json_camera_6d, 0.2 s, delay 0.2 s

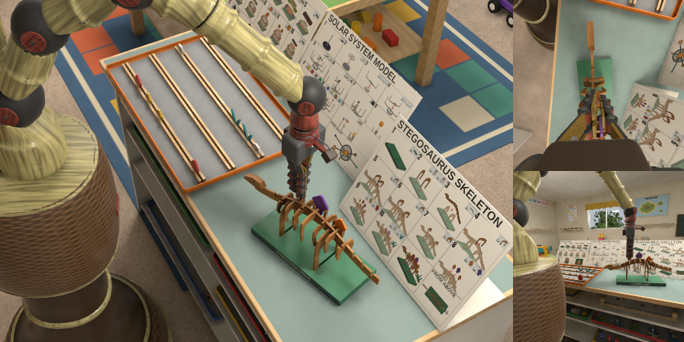R 102 36 1695, 0 68 73, 73 -50 47, 4. Camera 1466, -1 -67 -74
{"arm": {"position": [0.102, 0.036, 1.695], "rotation": [-0.686, -0.533, 0.495, 0.727, -0.501, 0.469], "gripper": 0.004}}

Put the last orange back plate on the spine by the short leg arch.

{"arm": {"position": [0.101, 0.040, 1.700], "rotation": [-0.686, -0.534, 0.494, 0.727, -0.508, 0.461], "gripper": 0.000}}
